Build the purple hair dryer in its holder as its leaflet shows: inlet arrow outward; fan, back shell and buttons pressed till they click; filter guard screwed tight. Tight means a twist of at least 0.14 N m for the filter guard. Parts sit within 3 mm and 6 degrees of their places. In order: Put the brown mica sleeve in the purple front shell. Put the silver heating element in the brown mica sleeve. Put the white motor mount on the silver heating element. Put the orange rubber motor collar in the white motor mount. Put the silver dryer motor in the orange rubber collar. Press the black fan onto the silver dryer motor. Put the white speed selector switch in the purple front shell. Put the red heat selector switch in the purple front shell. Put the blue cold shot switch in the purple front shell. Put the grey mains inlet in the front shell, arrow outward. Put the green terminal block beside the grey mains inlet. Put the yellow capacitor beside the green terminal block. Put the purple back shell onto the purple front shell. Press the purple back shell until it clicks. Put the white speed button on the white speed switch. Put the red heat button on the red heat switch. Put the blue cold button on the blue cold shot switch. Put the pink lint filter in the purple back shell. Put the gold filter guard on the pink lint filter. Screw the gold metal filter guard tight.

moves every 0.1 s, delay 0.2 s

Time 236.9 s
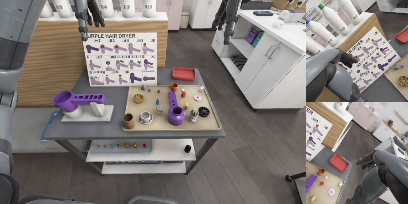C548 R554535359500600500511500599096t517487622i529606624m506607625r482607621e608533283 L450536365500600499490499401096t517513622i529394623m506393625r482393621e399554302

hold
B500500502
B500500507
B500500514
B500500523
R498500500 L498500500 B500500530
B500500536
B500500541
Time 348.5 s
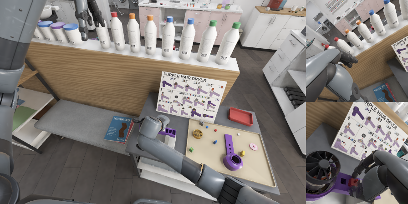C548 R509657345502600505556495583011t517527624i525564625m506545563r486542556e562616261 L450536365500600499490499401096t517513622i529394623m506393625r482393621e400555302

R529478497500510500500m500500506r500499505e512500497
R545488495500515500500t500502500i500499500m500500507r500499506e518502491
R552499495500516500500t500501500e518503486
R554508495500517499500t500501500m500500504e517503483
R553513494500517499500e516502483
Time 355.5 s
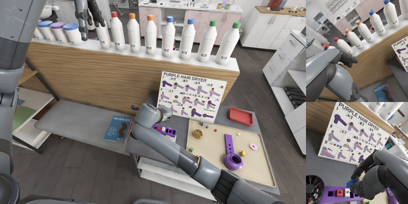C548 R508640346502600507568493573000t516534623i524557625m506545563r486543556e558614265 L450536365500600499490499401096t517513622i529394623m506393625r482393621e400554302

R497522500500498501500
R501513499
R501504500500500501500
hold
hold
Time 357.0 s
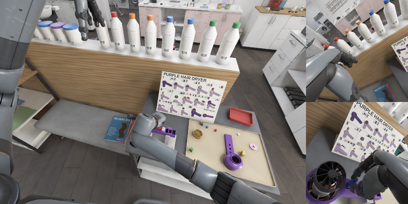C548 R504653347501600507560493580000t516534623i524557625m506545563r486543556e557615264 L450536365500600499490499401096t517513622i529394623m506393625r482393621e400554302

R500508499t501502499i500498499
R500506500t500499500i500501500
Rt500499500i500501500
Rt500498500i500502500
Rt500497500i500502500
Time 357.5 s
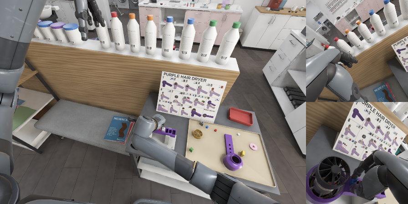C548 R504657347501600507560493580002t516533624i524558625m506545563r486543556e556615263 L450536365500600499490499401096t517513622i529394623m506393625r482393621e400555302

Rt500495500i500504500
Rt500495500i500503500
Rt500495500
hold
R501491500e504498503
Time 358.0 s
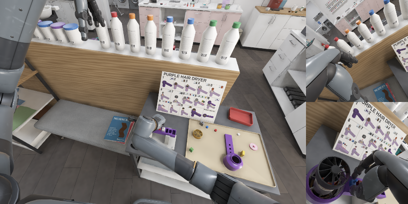C548 R504657347501600507560493580008t516530623i525562625m506545563r486543556e556615263 L450536365500600499490499401096t517513622i529394623m506393625r482393621e400554302

R502478500500499500500t500496501i500502500m500500501r500500501e506498505
R511468503500494501500t500499501m500499505r500499505e516498503
R523464507500488502500t500501500m500498507e529497500
R536472511500484502500t501499500i501504500m500499507r500499505e540495496
R546485514500483502500t501501500i500501500m500500506r500499505e547494491
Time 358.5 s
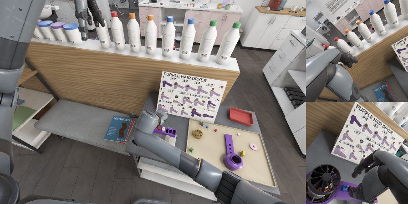C548 R507647347500600507555494583012t516526624i525564625m506544566r487542559e560614264 L450536365500600499490499401096t517513622i529394623m506393625r482393621e400554302

R551497515500483503500t500496500i500505500m500500504r500499505e549491487
R552504516500483503500t500496500m500500503e547488485
R551509516500483502500e544486485
R549512515500483502500e540484487
R549514515499483503500
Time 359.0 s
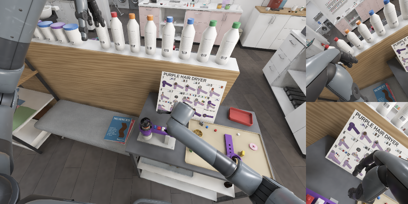C548 R531642355494600506526496596017t517523624i526570625m506543574r487541566e583610260 L450536365500600499490499401096t517513622i529394623m506393625r482393621e399555302

R550515515499483503500
R550516515499483503500
R550517516499483502500
R548520516499483502500
R546524515499483502500
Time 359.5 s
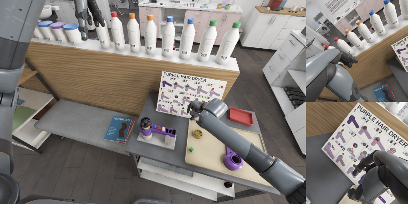C548 R558650363488599501494498600018t517522624i526570625m506544575r487541566e602600256 L450536365500600499490500401096t517513622i529394623m506393625r482393621e400554302

R543528514499483502500
R540532512498484502500
R532535510498485502500
R522535508499486502500
R511530504500490501500
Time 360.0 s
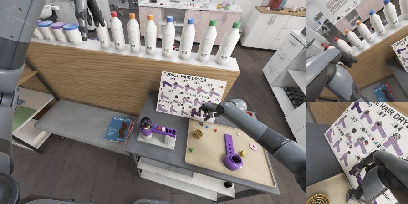C548 R583666371485599494462500593018t517522624i526570625m506544575r487541566e604589268 L450536365500600500490500401096t517513622i529394623m506393625r482393621e400554302

R504524501500494500500
R501515499
hold
hold
hold
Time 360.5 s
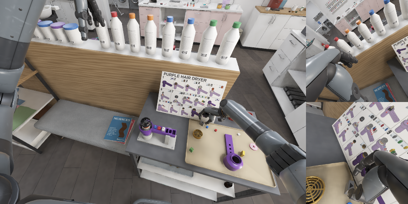C548 R586677372485598492453500588018t517522624i526570625m506544575r487541566e595591277 L450536365500600499490499401096t517513622i529394623m506393625r482393621e400554302

R501503500
R500505500
R499507500
R500509500499501500500
R501509500
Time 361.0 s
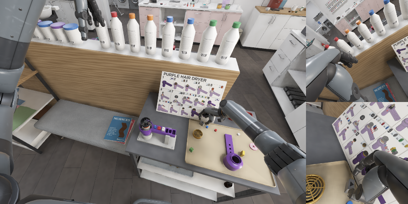C548 R586679372485599492453500588018t517522624i526570625m506544575r487541566e594592277 L450536365500600499490499401096t517513622i529394623m506393625r482393621e400554302

R500508500t500505500i500496500
R500506500t500507500i499494500
R500504500i499493500
Rt500501500
Rt501504499i500495498
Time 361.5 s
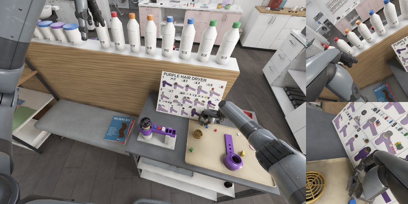C548 R586682372485598491454501589012t517526624i525566626m506544575r487541566e590592280 L450536365500600499490499401096t517513622i529394623m506393625r482393621e400554302

Rt501508498i499492497m500500497r500500497
Rt501509497
Rt501509498i499492498m500500497r500500497
Rm500500497r500500497
Rm500500497r500500497
Ri499491498m500500497r500500497
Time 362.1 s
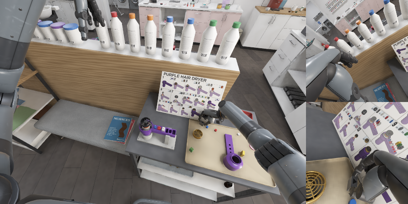C548 R586683372485598491454501589011t516527623i525565625m506544572r487541563e589592281 L450536365500600499490499401096t517513622i529394623m506393625r482393621e400554302

hold
Rm500500497r500501497
R500499500
R500496500m500500497r500501498
R500490500
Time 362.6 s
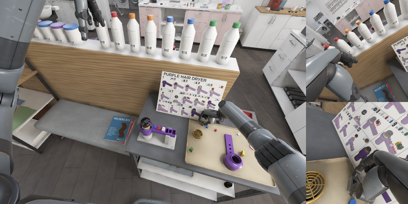C548 R586683372485598491454501589011t516527623i525565625m506544567r487541558e589592281 L450536365500600499490499401096t517513622i529394623m506393625r482393621e400554302

R500486499
R500485499t502508498m500501499r500501499
R500486500
R500491500500500500500
hold
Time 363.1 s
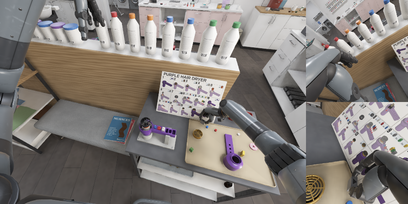C548 R586676372485598491454501589011t516527623i525565625m506545564r486543556e596591276 L450536365500600499490499401096t517513622i529394623m506393625r482393621e400554303

R499500500
hold
hold
hold
R495488497500504500500
R489476493500508500500e527492477
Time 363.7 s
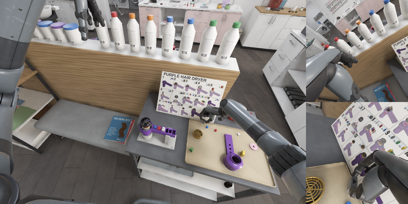C548 R586675372485599491454501589011t516527623i525564625m506545564r486543556e596591276 L450536365500600499490499401096t517513622i529394623m506393625r482393621e400554302

R481472486500513500500e531491470
R473475481500517500500e525496467
R466478478500518501500e515505467
R464480479500518501500
R465482480500519501500
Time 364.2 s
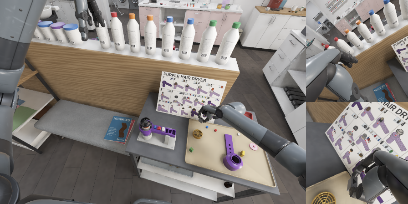C548 R576664366484599494473501596011t516527623i525564625m506545564r486543556e607589264 L450536365500600499490499401096t517513622i529394623m506393625r482393621e399555302

R464483480500519501500
R465484480500519501500
R466484480501519500500
R466483479501519500500
R465483479500519500500t503509498
